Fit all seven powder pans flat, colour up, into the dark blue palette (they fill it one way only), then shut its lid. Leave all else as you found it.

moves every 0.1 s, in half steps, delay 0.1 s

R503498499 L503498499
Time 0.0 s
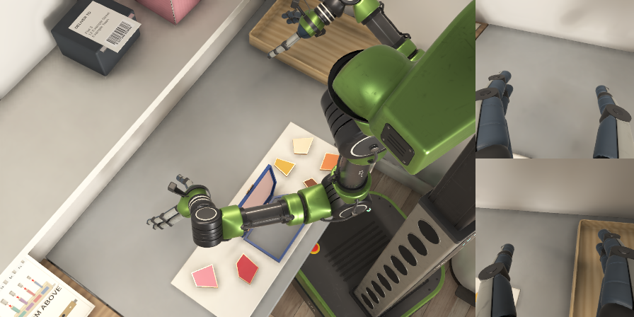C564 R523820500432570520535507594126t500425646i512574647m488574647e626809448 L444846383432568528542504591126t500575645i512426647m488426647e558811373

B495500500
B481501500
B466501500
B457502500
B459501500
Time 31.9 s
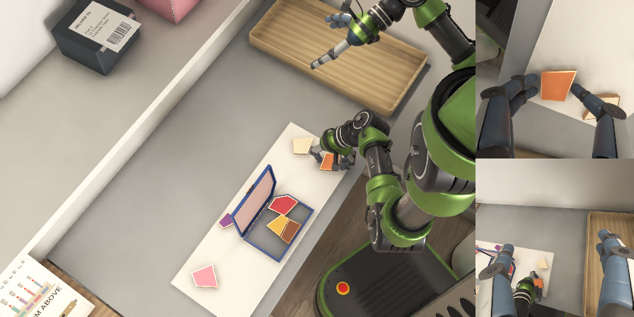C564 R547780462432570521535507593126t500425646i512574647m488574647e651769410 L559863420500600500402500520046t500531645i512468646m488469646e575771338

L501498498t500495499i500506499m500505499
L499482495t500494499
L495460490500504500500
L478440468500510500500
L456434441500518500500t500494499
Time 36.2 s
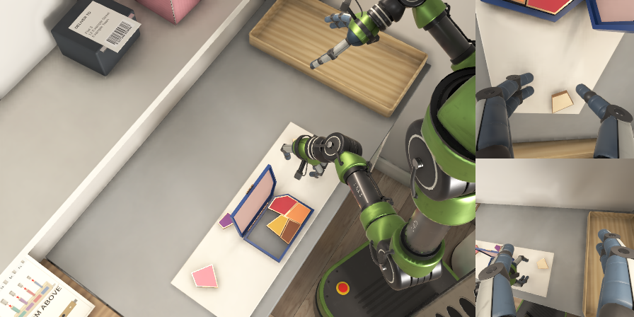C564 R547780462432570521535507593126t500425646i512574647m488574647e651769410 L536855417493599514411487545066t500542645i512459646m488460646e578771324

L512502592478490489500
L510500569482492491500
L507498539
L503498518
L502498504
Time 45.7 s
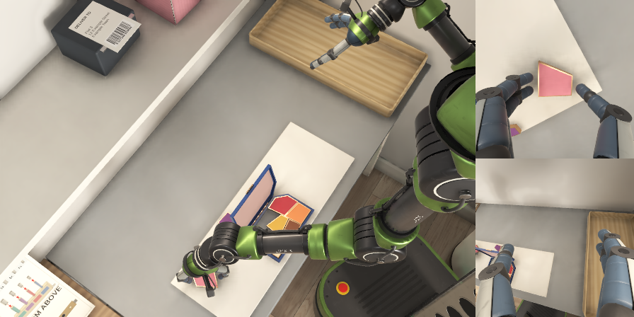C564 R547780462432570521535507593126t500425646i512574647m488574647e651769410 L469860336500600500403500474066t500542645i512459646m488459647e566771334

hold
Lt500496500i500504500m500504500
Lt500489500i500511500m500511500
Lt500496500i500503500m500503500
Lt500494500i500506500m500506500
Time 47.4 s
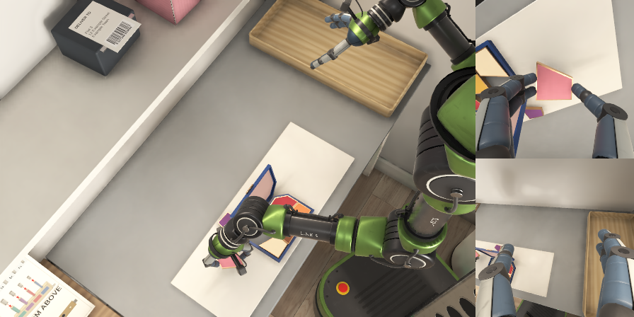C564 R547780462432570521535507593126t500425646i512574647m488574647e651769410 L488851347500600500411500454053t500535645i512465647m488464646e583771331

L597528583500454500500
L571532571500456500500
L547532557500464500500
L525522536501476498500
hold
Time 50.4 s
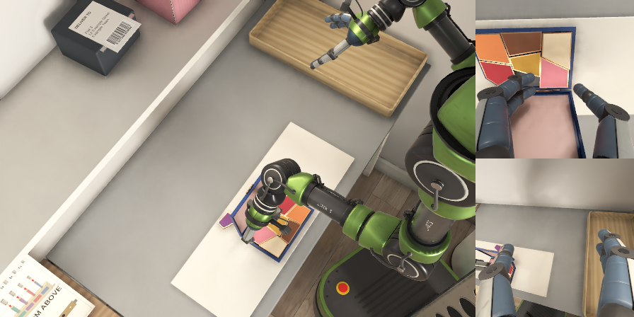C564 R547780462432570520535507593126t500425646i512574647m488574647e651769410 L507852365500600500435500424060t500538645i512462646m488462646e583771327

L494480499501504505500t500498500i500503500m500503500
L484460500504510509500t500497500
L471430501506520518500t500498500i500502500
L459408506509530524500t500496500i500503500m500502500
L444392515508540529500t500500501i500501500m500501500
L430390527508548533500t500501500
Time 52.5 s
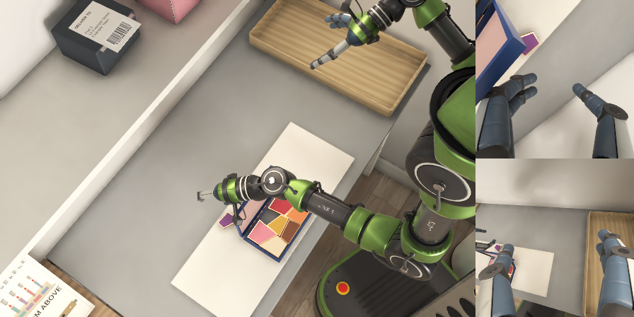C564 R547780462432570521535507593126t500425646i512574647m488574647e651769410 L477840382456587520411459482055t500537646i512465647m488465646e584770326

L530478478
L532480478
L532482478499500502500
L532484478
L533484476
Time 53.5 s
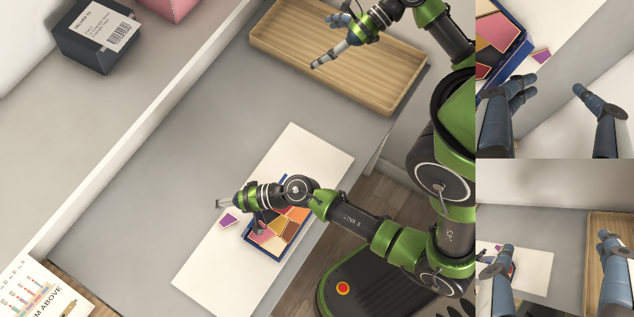C564 R547780462432570520535507593126t500425646i512574647m488574647e651769410 L489833374455587519411458482055t500537646i512465647m488465646e597767317

L532492478
L524494484
hold
hold
hold
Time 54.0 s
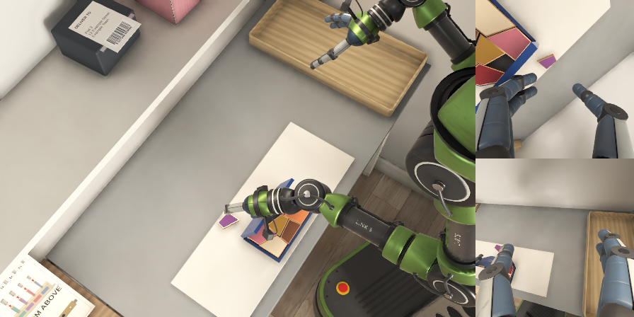C564 R547780462432570521535507593126t500425646i512574647m488574647e651769410 L495832370455587518411458482055t500537646i512465647m488465646e601765313

hold
L492510505502490489500
L482520510504480479500
L468530514509460470500
L463536510512444465500
L462548509512430461500
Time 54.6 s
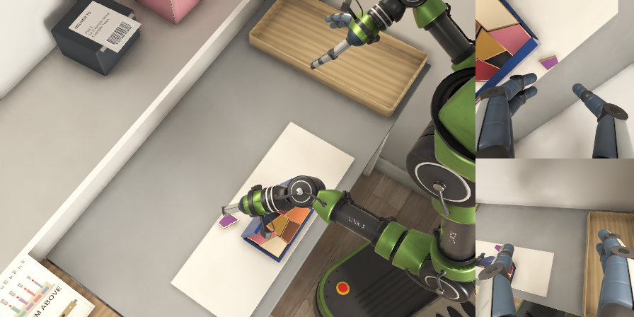C564 R547779462432570521535507593126t500425646i512574647m488574647e651769411 L493835371461591516410466473055t500537646i512465647m488465646e597767317

L464562509510424457500
L469576512501426452500
L472582516493432449500
L478572517489446453500
L483556516488460462500
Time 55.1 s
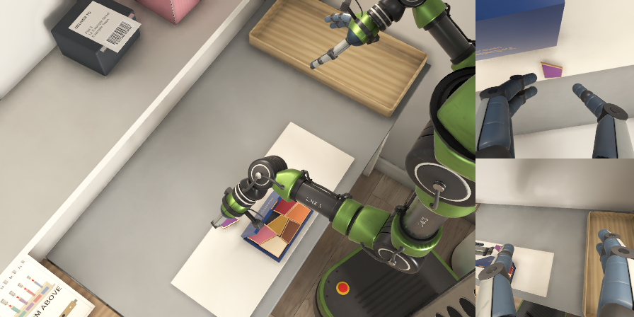C564 R547780462432570521535507593126t500425646i512574647m488574647e651769410 L486848373484598508428493431055t500537646i512465647m488465646e576771333

L491532511491476476500
L497514505
hold
hold
hold
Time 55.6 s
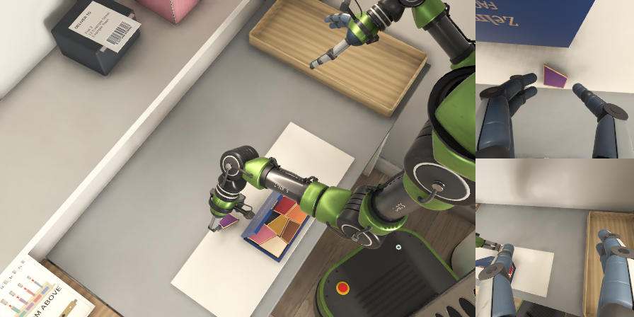C564 R547780462432570521535507593126t500425646i512574647m488574647e651769410 L484856375500600501441501419055t500537646i512465647m488465646e561770343

hold
L501516498499506502500
L501532498497510501500
L501542498497510501500
L503538499499508502500t500496500i500504500m500504500
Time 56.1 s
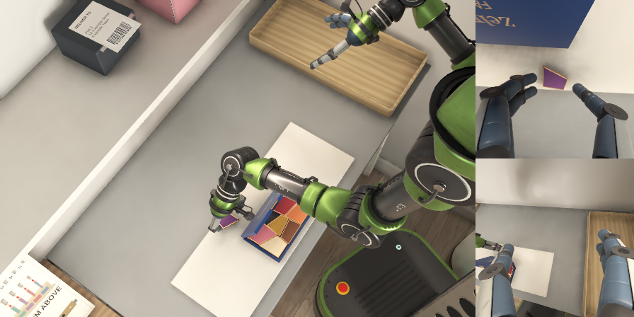C564 R547780462432570521535507593126t500425646i512574647m488574647e651769410 L484858375500600500440500420055t500537646i512465647m488465646e561769343

L503526499t500488500i500512500m500511500
Lt500496499i500503500m500502500
Lt500497500i500502500m500502500
Lt500498500i500501500m500501500
Lt500493499i500503500m500504500
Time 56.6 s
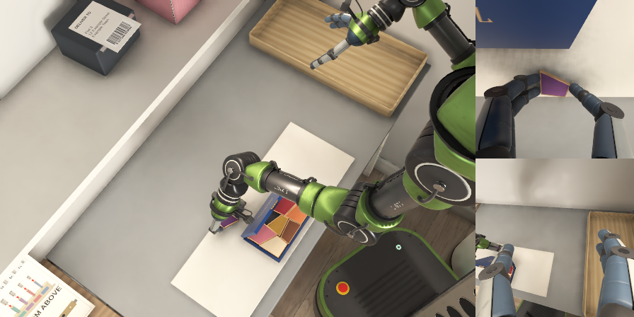C564 R547780462432570521535507593126t500425646i512574647m488574647e651769410 L484863375499600500437499422044t500531646i512470647m488471647e559769344

L503498499t500491498i500505499m500506499
L504480498500498500500i500506499
L506458494500496500500
L513426482502486501500t500494499
L526400469502474504500
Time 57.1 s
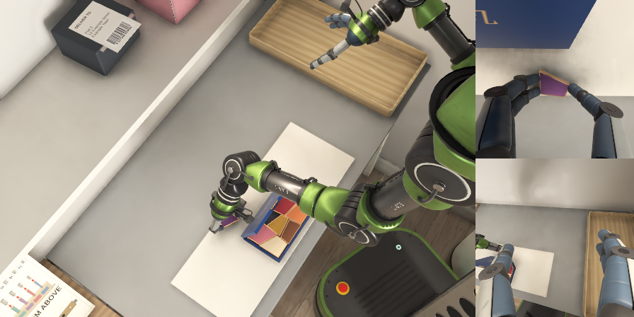C564 R547780462432570520535507593126t500425646i512574647m488574647e651769410 L484861375499600500437500422042t500529645i512470646m488471647e560769344

L538380457506460506500
L550372449509452505500
L568378446512444507500
L590392445514438508500
L617422450517434510500
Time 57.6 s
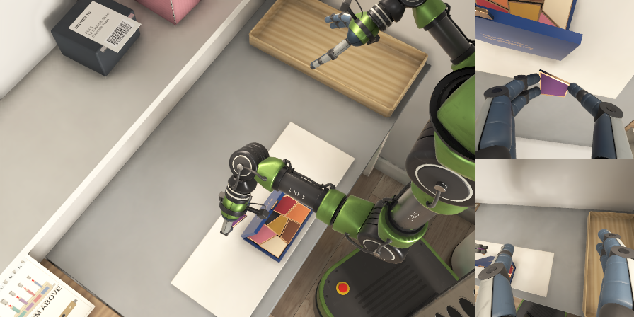C564 R547780462432570520535507594126t500425646i512574647m488574647e651769410 L490841368496600503455501410042t500529645i512470646m488471646e573771335

L635454456519432511500
L642486467523432512500
L637510475523436512500
L617528489524442510500
L592542500524450510500
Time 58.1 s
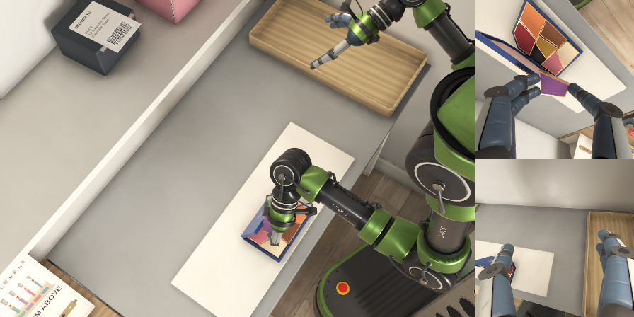C564 R547780462432570521535507593126t500425646i512574647m488574647e651769410 L516829360483598512503513401042t500529645i512470646m488471646e594768319

L562554514523456509500
L539562524522462506500
L522562530520468505500
L511552532518474504500
L496528530512482503500
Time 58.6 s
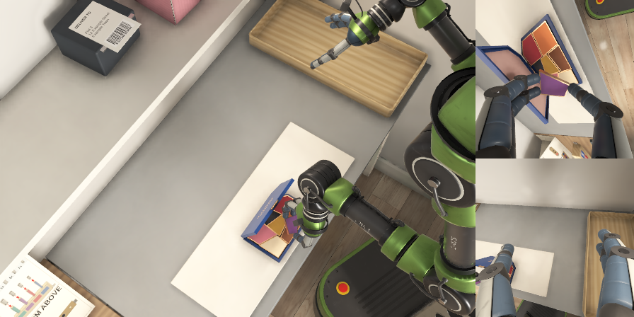C564 R547780462432570521535507593126t500425646i512574647m488574647e651769411 L528838363472594519529527408042t500529645i512470646m488471646e599765309

L483504527
L474486524
L469476523
L470474522
L468472522
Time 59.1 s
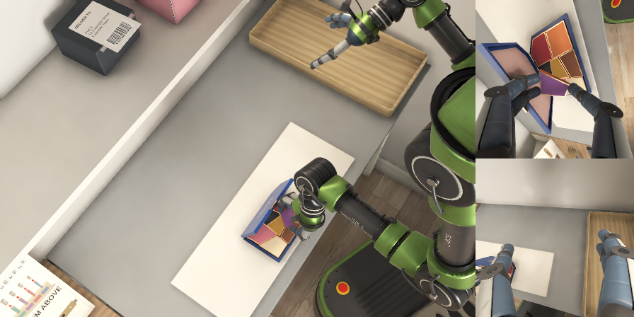C564 R547780462432570521535507593126t500425646i512574647m488574647e651769410 L525842369468592522538534414042t500529645i512470646m488471646e596766312

L468476522
L467478524
L467480524
L466482526
L464486525
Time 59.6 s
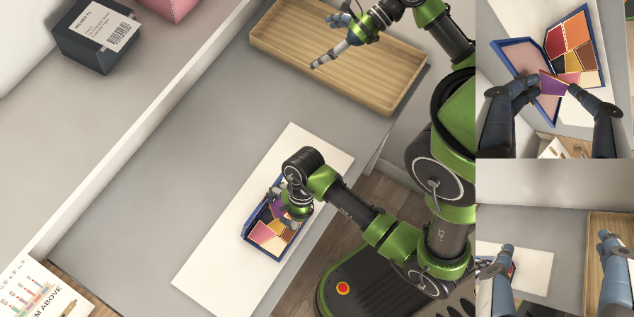C564 R547780462432570521535507593126t500425646i512574647m488574647e651769410 L519838373468592522537534414042t500529645i512470646m488471646e591768318

L463488527
L464492525
L467492524
L478494517
hold
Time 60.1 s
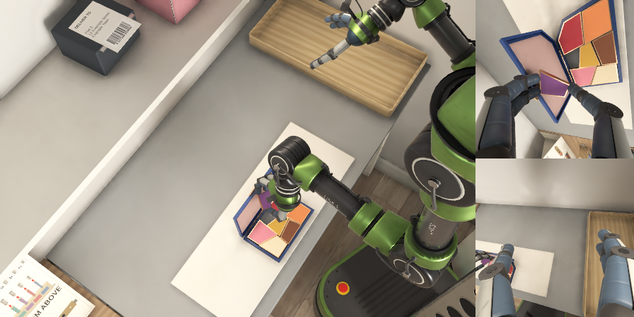C564 R547780462432570521535507593126t500425646i512574647m488574647e651769410 L511835379468592522537534414042t500529645i512470646m488471646e585770324

hold
hold
hold
L510512495493514500500
L518528490485528498500
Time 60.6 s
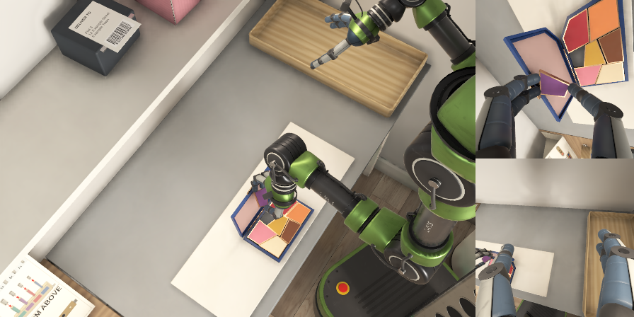C564 R547780462432570521535507593126t500425646i512574647m488574647e651769410 L509835380468592522537534414042t500529645i512470646m488471646e584770325

L525544485474550493500
L529552483466568491500
L524552484462582486500
L516552486463588484500
L504558493465588481500
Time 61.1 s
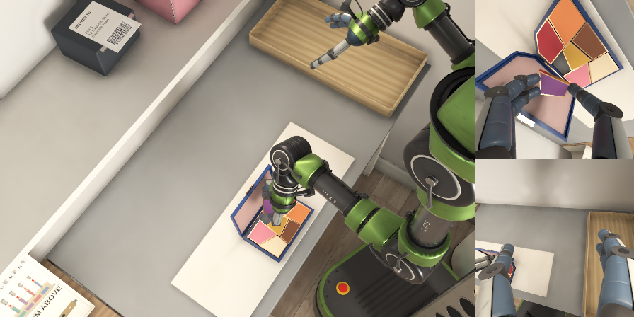C564 R547780462432570521535507593126t500425646i512574647m488574647e651769410 L514844378481597514501514401042t500529645i512470646m488471646e582771325

L497564498469586481500
L491564504475574483500
L491556504483558485500
L493538503492534490500
L497520501496516495500
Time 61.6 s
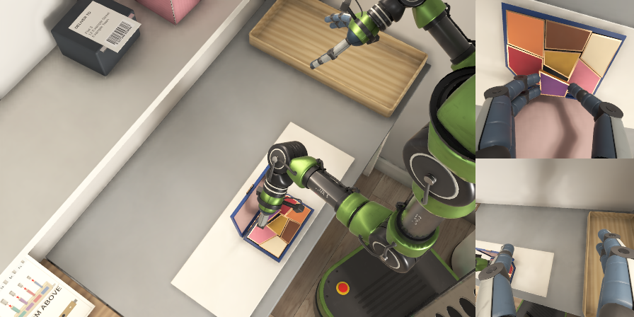C564 R547780462432570521535507593126t500425646i512574647m488574647e651769410 L513855377497600502454500411042t500529645i512470646m488471646e577771331

hold
hold
hold
hold
L501500498
L501504498
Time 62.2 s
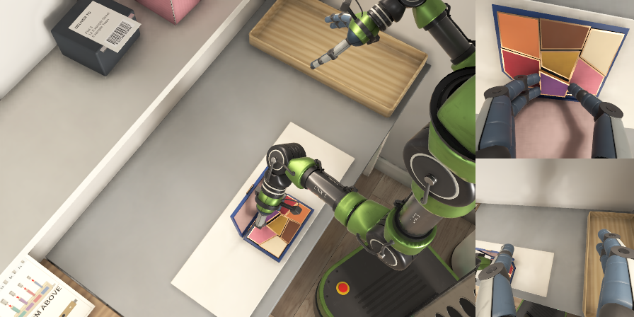C564 R547780462432570521535507593126t500425646i512574647m488574647e651769410 L513858378500600500448500415042t500529645i512470646m488471646e576771332

L501506498
L501506498t500496499i500505499m500504499
Lt500499500i500502500m500501500
Lt500501500i500499500m500499500
Lt500502500i500498500m500498500
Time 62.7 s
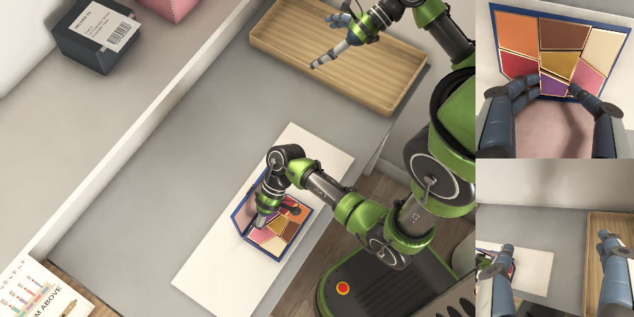C564 R547780462432570521535507593126t500425646i512574647m488574647e651769410 L512859377500600500448500415042t500530645i512470647m488471646e575771333

Lt500502500i500497500m500497500
Li500498500m500498500
L503498499t500502500i500499500
L503486499i500501500
L503474499t500501500i500501500
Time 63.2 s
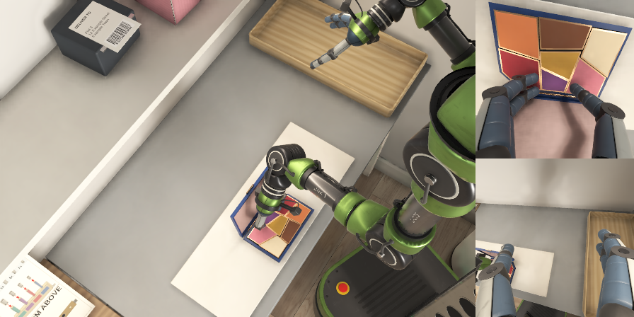C564 R547780462432570521535507593126t500425646i512574647m488574647e651769410 L512859377500600500448500415048t500532646i512467647m488469647e575771333

L501464498
L502462497
L502472497
hold
hold
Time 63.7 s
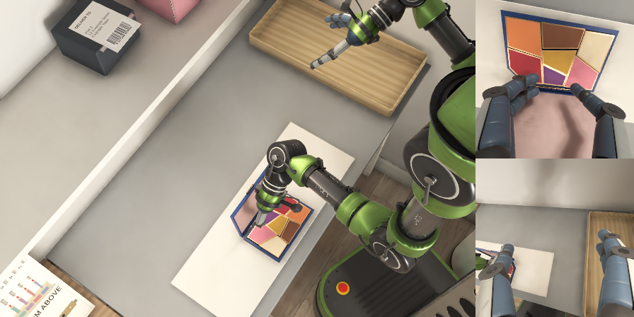C564 R547780462432570520535507593126t500425646i512574647m488574647e651769410 L513853377499600500448500415048t500533645i512468647m488468647e577771331

hold
hold
L503478499504500505500t500495500i500505500m500505500
L501454498508500510500
L497418501513500517500t500495500i500505500m500505500
L490394508516498524500t500499500i500501500m500501500
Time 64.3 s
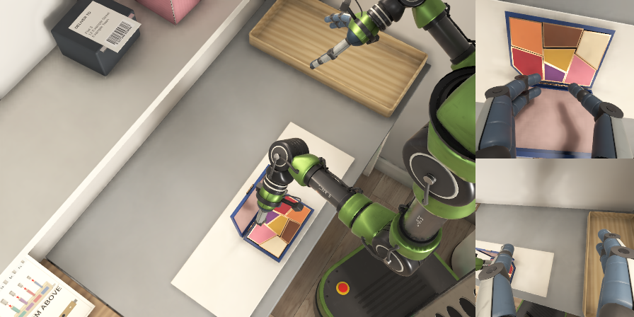C564 R547780462432570520535507593126t500425646i512574647m488574647e651769410 L512849377497600502448500415040t500529646i512472647m488472647e578771329

L470382526519496526500t500495499i500504499m500503499
L450388547521496527500t500498500i500501500m500501500
L428426568523496531500t500495499i500504499m500503499
L415470582526494534500t500500501i500501500m500501500
L421520576528494536500t500501500
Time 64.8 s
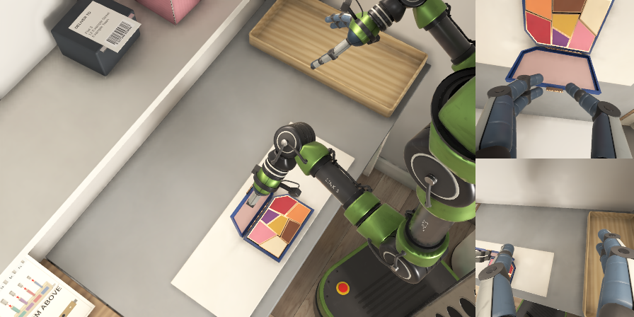C564 R547779462432570521535507593126t500425646i512574647m488574647e651769410 L505830384480597514449502414034t500525645i512474646m488474646e581771326

L438552560527496533500m500500501
L469562532520498524500t500501500
L498556508
L522530487
L537504473
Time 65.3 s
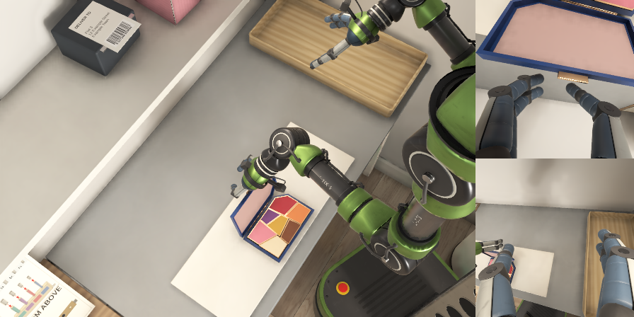C564 R547780462432570521535507593126t500425646i512574647m488574647e651769410 L493838395461588527451505413034t500526645i512475646m488475647e578771330

L547484465
L554476461
L567480452
L578488445i500500501
L585500437
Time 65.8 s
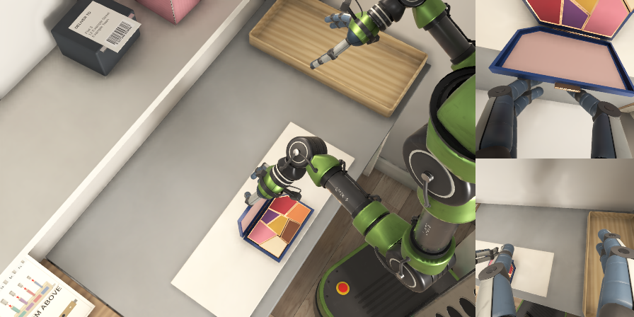C564 R547780462432570520535507593126t500425646i512574647m488574647e651769410 L504836388460588527451505413034t500526645i512475646m488475647e584770321

L586514435
L584530439
L579546443
L571562449
L560572455500500500500
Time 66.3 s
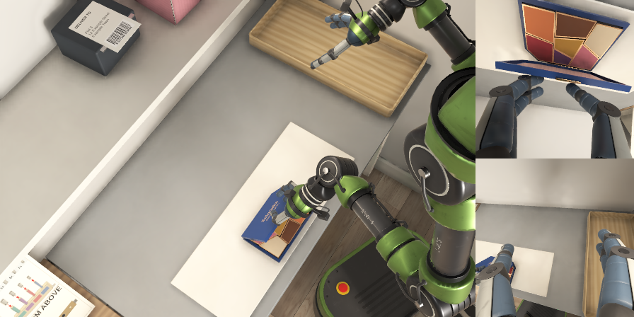C564 R547780462432570521535507593126t500425646i512574647m488574647e651769410 L520840376460588527451505413034t500526645i512475647m488475647e591765305

L547570465
L534562474
L525550482
L516540489
L511532493
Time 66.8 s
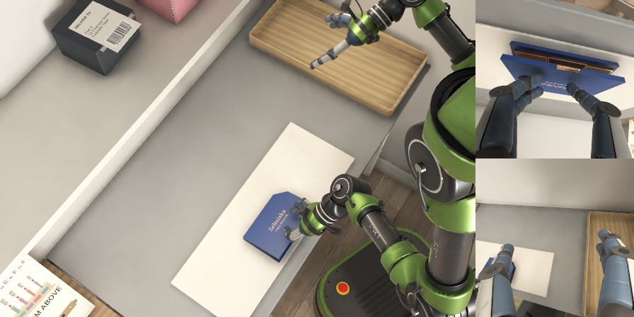C564 R547780462432570520535507593126t500425646i512574647m488574647e651769411 L529853370460587527451505413034t500526645i512475647m488475647e589764300

L509526494
L505518496
hold
hold
L502504497i500499500
hold
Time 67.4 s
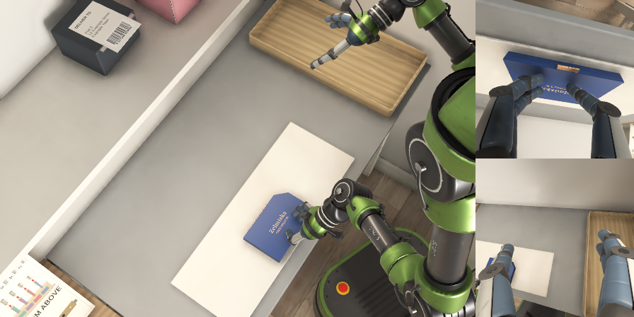C564 R547780462432570521535507593126t500425646i512574647m488574647e651769411 L530857370460587528451505413034t500526645i512476646m488475647e588764300

hold
L501490494t500508500i500489501m500492500
L501472491497500501500t500512500i500483501m500487500
L499450483496500500500i500481500m500488500
L495434474495498501500i500492500
L492422455491498504500i500499500
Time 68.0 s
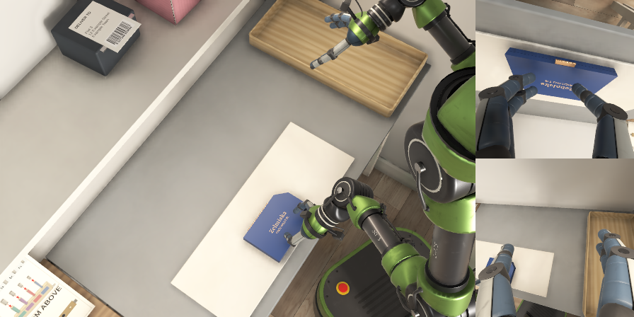C564 R547780462432570520535507593126t500425646i512574647m488574647e651769411 L529853368460588526451504413058t500537645i512460647m488464647e589764299

L487414441491496506500i500503500
L485412432489496507500i500503500
L485416432489496507500
L487430445
L491448457492498505500
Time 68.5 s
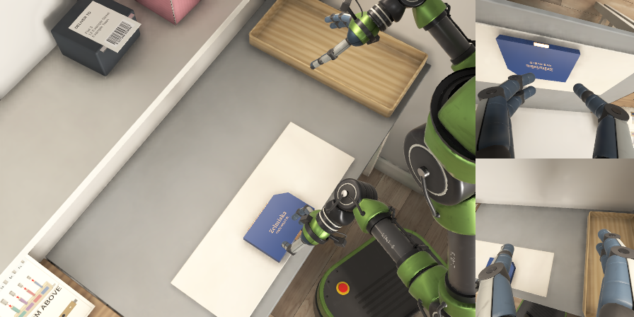C564 R547780462432570520535507593126t500425646i512574647m488574647e651769411 L527838358457588520453498412059t500538645i512462647m488463647e598758291

L495468474
hold
hold
hold
hold
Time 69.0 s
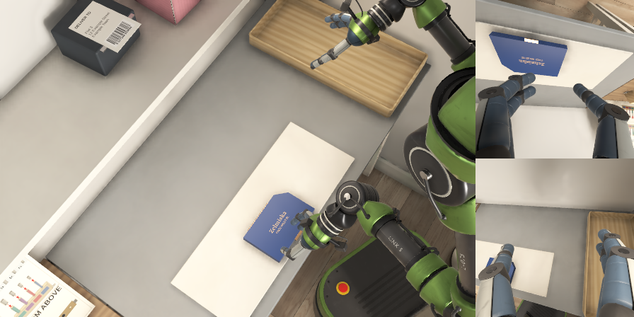C564 R547780462432570521535507593126t500425646i512574647m488574647e651769411 L526831352456588517454494412059t500538645i512462647m488463647e603756290

hold
hold
hold
hold
hold
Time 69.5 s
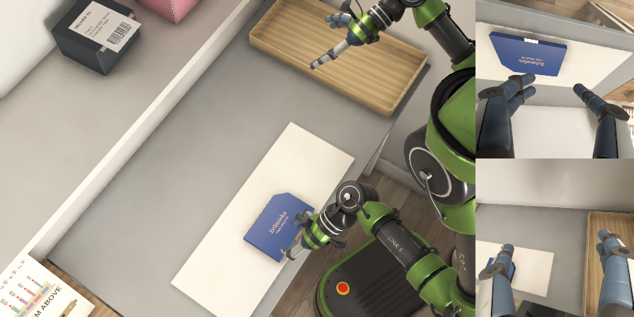C564 R547780462432570521535507593126t500425646i512574647m488574647e651769411 L526831352456588517454494412059t500538645i512462647m488463647e603756289

hold
hold
hold
hold
hold
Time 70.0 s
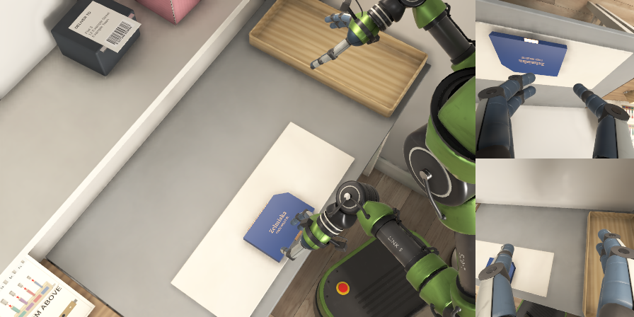C564 R547780462432570521535507593126t500425646i512574647m488574647e651769411 L526831352456588517454494412059t500538645i512462647m488463647e603756289

done
